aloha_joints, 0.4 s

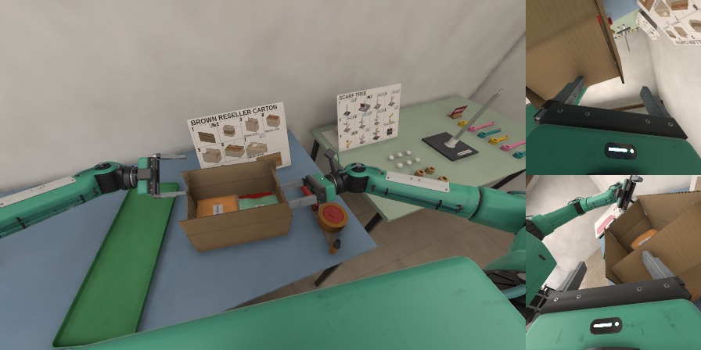R joints 41 69 -67 118 -23 41 110, 438 -154 233, 0 99 -14, 86 -7 -51, 107. L joints 72 56 -96 94 -5 50 40, 577 154 236, -1 -99 -13, 86 -8 51, 107. Torso joints 670. Base. Head -11 49. Camera 130 -16 698, 65 -13 -75, -20 -98 0
[1.260, 0.974, -1.670, 1.633, -0.094, 0.871, 0.698, 0.98, 0.719, 1.200, -1.172, 2.052, -0.402, 0.718, 1.922, 0.97, 0.670, 0.000, 0.000, 0.000, -0.200, 0.849]

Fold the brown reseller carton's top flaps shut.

[1.193, 0.895, -1.661, 1.606, -0.094, 0.810, 0.648, 0.98, 0.696, 1.107, -1.215, 2.018, -0.454, 0.660, 1.906, 0.98, 0.669, 0.000, 0.000, 0.000, -0.200, 0.849]
